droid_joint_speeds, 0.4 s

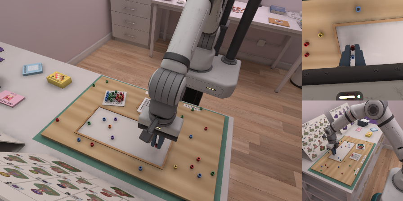R joints -2 37 92 0 52 -2, 640 17 55, -1 0 -100, 6 -100 0, 9. Torso joints 410. Camera 944 99 528, -68 -26 -69, -43 90 8

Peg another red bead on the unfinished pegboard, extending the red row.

[0.07, -0.14, 0.19, 0.00, -0.05, -0.07, 0.94, 0.000]
